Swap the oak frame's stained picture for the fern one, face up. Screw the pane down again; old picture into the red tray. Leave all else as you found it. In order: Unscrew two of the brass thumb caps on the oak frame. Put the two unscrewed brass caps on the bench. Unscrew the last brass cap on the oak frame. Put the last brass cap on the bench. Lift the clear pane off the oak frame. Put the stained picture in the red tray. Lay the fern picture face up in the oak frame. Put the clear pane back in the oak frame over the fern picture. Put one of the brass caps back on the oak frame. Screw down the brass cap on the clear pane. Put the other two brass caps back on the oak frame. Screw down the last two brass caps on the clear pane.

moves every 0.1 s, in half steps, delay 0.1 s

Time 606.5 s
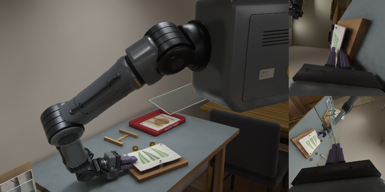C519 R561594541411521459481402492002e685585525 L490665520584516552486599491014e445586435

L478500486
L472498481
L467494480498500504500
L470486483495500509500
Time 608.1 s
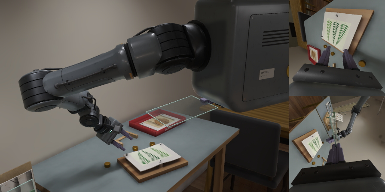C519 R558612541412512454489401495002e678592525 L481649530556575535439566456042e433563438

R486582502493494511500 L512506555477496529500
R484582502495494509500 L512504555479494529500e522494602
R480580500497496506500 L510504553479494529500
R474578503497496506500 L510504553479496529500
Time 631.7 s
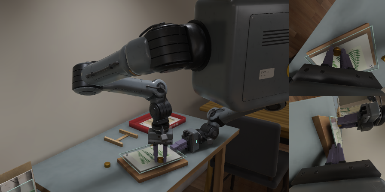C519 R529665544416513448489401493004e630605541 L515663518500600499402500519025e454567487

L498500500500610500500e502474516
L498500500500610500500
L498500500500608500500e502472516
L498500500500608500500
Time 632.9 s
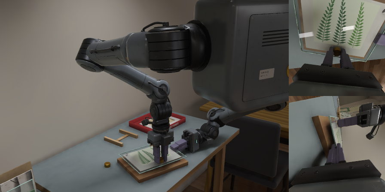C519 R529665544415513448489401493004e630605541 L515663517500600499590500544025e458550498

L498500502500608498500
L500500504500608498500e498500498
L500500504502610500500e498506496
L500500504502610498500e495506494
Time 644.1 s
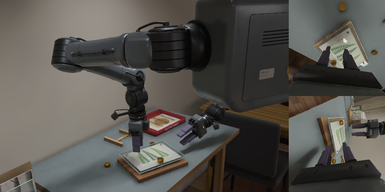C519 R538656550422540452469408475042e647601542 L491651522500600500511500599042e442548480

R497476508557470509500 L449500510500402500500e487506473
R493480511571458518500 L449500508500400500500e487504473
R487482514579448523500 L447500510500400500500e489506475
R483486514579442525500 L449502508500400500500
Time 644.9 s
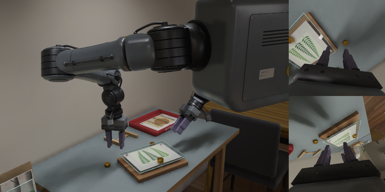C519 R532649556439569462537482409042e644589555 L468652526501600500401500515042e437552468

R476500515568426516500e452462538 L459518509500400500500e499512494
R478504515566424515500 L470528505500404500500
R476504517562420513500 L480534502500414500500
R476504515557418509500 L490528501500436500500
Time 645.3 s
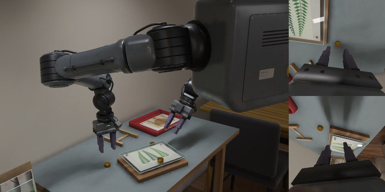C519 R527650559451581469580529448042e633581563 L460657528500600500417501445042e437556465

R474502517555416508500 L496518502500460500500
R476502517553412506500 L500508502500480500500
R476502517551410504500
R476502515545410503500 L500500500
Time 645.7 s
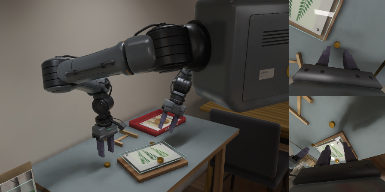C519 R521650563465591477589540522042e619572569 L459660528501600500435500424042e438560465

R476502515542408501500
R476502517538406498500
R476502517536404496500
R476502517532404494500
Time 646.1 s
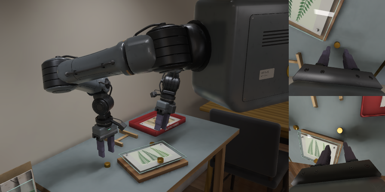C519 R516651567479597486549523584042e603563570 L459660528501600500434500424042e438560465

R478506515527402491500
R478508515523402489500
R480510514521402488500
R483516512515400490500
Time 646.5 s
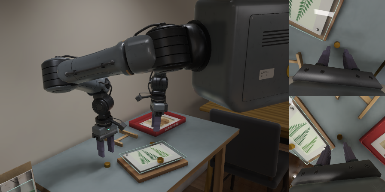C519 R511652570493600495478504597042e584554565 L459660528500600500434500425042e438560465

R485522510511400493500
R491524507507406495500
R496524502504412498500
R500520500500434500500
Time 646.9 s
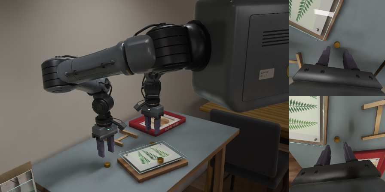C519 R508657572500600500418500557042e571551557 L459660528500600500434500425042e438560465

R500514500500458500500 L500500500
R500506500500480500500
hold
R500500500500500500500
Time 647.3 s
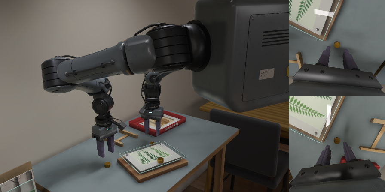C519 R508660572500600500405500532042e569550556 L459660528501600500434500425042e438560465

hold
R500502500 L500502500500498500500
R500510500500496500500 L500510500500494500500
R500522500500488500500 L500522500500490500500
R500540498500482500500 L502538498500482500500
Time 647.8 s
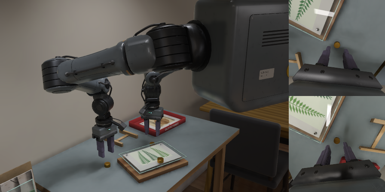C519 R508661572500600500405500531042e569551555 L459661528501600500436500423042e438560465

R500552498500478500500 L502548498500476500500
R500548498500482500500 L502548498500480502500e511520509
R498538500500490502500 L502538500500488502500
R498526502500496502500 L500524502
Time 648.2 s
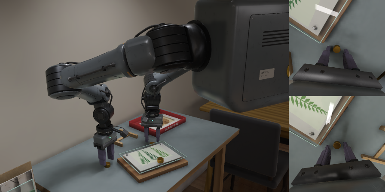C519 R508670572500600500401500517042e566558551 L460671527500600500448500415042e440565467

R500516502500498500500 L500516500
hold
hold
R500500500500500500460 L500498502500500500460
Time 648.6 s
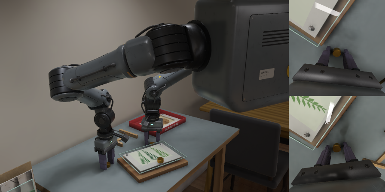C519 R508674572500600500401500515042e565561548 L460675527500600500450500414042e441567467

R500500500500500500460 L500500500500500500460
R500500498500500500460 L500500500500500500460
hold
hold
R500500502500500500469 L500500500500500500471
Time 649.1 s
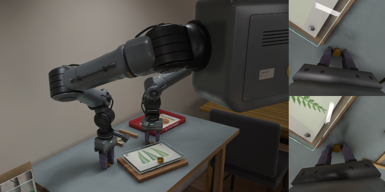C519 R508674572500600500401500515031e565561548 L460674528500600500450500414029e441567467

hold
hold
hold
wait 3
R500488500 L500488500
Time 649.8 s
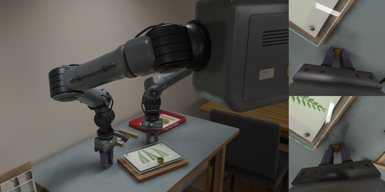C519 R508674572500600500401500515025e565561548 L460674528500600500450500414025e441567467

R500474498 L500472500
R500452500 L498450502500506500500
R502434500500498500500 L502432502500514500500
R505424493500496500500 L510424503500522500500
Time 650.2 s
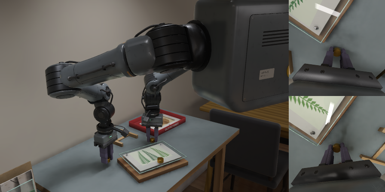C519 R508667572499600500401499515025e567556552 L460666528500600500447500415025e440564466

R510426485500494498500 L521426504500530500500e488458503
R519438470500494498500 L539440508498534500500e498468516
R525452455498496500500 L554454512498534498500e507482529
R534470446498496500500 L568474514500534498500
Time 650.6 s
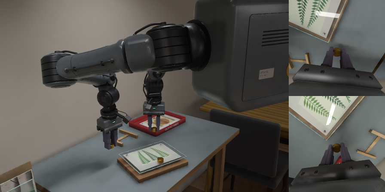C519 R511652567500600500401500511025e572542559 L466652529500600500429500430025e438556466

R534486444500494500500 L568486514500532500500
R525494455 L553494510500524500500e516492536
R517498472 L533498508500514500500e512482531
R507500487 L515500504500508500500e504486514
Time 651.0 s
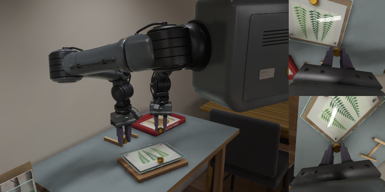C519 R517648556499600501400499508025e578537563 L479649532500600500416500446025e441555474

hold
hold
R498500500500498500500
hold
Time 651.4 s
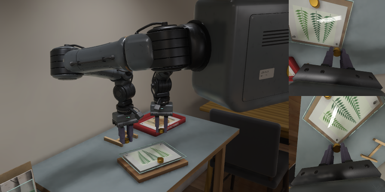C519 R518649555499600500400499508025e578537564 L480649532500600500415500448025e441553476

hold
R500508500 L500508500
R500518500 L500518500
R502532500 L500532500
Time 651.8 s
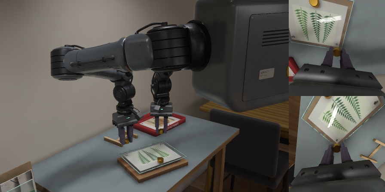C519 R517650555500600500400500507025e578537564 L480650532500600500415500448025e441553476

R500542500 L500540500
R500542500 L500542500
R500536500 L500536500
R500524500500500500500 L500524500
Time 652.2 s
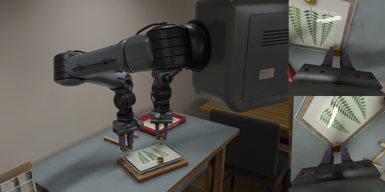C519 R518658555500600500400500507025e576543562 L480659532500600500415500448025e443558477

R500512500 L500512500
hold
R500500500
hold
R500500500
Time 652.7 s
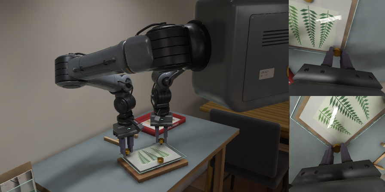C519 R518661555500600500400500507025e576545561 L480661532500600500415500448025e444560477

hold
L500500502
R500502500 L500502502
R500504500 L500504500
R500508500 L500506500
R500510500 L500510500
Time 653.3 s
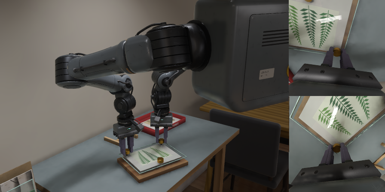C519 R518661555500600500400500507025e576546561 L480662532500600500415500448025e444560477

R500510500 L500510500
R500506500 L498508500
R500506500 L500504500
hold
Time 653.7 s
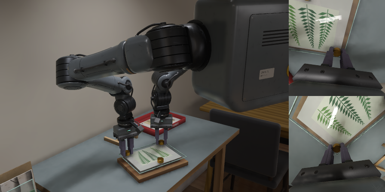C519 R518663555500600500400500507025e575547561 L480663532500600500415500448025e444561477

hold
R500506500500546500500 L500506500500544500500e501488508
R500506500500594500500 L500506500500590500500
R500506500500610500500 L500506500500606500500
R500506500500610500500 L500504500500608500500e502476516
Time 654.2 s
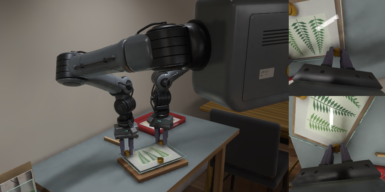C519 R518663555500600500413500549025e577550562 L480663532500600500401500488025e444558479

R500506500500610500500 L500504500500608500500
R500506500500612500500 L500504500500608500500
R500506500500610500500 L498504500500608500500e506476517
R498506500500610500500 L498504500500608500500
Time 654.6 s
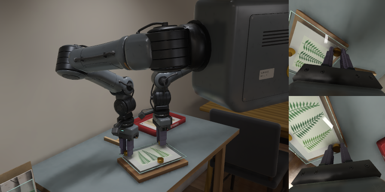C519 R518663555500600500478500598025e581558562 L480663532500600500423500564025e445553481

R498506500500612500500 L498504500500608500500
R498506500500612500500 L498504500500608500500e508472519
R498506500500610500500 L498504500502608500500e505486511
R498506500500610500500 L498504500502608500500
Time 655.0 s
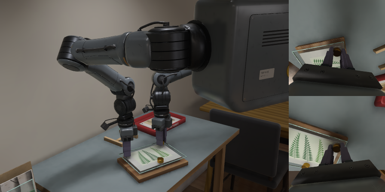C519 R518663555500600500557500582025e584565561 L480663532500600500494500600025e446547485

R500506502502612500500e507522495 L498504500500608500500e504502500
R500506502502612500500e504510498 L498504500500610502500
R500504502502612500500e500500500 L498504500502608500500e500504500
R500504502502612500500e500500498 L498504500502608500500e496512496
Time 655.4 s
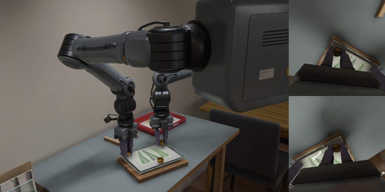C519 R518663555500600500599500512025e585569560 L480663532500600500569500572025e447546486

R500504502502610500500e500502498 L498504500502608500500e500506498
R500504502500610500500e498500498 L498504500500608500500e498506500
R500504502500612500500e500504498 L498504500500608500500
R500504502500612500500e498502498 L498504500502608500500e498502502
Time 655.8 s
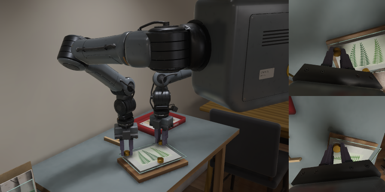C519 R517663555500600500576500435025e585568561 L480663532500600500600500500025e446547486

R500504502500612500500e498504498 L500504500502608500500e500506498
R500504502500610500500e498502498 L500504500500608500500e498506500
R500504500500610500500e496498500 L500504500500608500500e500506500
R500504500500612500500e498500498 L500504500500608500500e498502502
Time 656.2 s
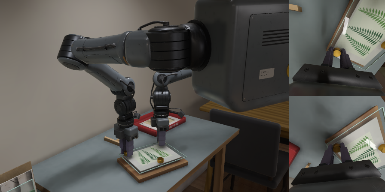C519 R517663555500600500502500400025e586569560 L480663532500600500568500427025e446547486

R500504500500612498500e498504496 L500504500500610500500e500504498
R500504500500610498500 L500504500500610500500
R500504500500610500500 L500504500500608500500
R500504500500604500511e507522493 L500504500500600500511
